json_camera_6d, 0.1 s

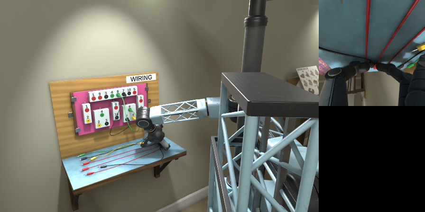R 16 235 1268, 34 64 69, -67 -35 66, 14, tips 0 -17 157, 30 125 157, 0 21 160, -30 125 157. Base. Camera 1342, -1 -96 -29
{"arm": {"position": [0.016, 0.235, 1.268], "rotation": [-0.666, 0.679, -0.308, -0.666, -0.354, 0.657], "gripper": 0.014, "thumb": [0.000, -0.017, 0.157], "index": [0.030, 0.125, 0.157], "middle": [0.000, 0.021, 0.160], "ring": [-0.030, 0.125, 0.157]}, "base": [0.000, 0.000, 0.000]}

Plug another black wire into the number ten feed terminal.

{"arm": {"position": [0.016, 0.235, 1.268], "rotation": [-0.666, 0.679, -0.308, -0.666, -0.355, 0.657], "gripper": 0.011, "thumb": [0.000, -0.015, 0.158], "index": [0.030, 0.125, 0.157], "middle": [0.000, 0.021, 0.160], "ring": [-0.030, 0.125, 0.157]}, "base": [0.000, 0.000, 0.000]}
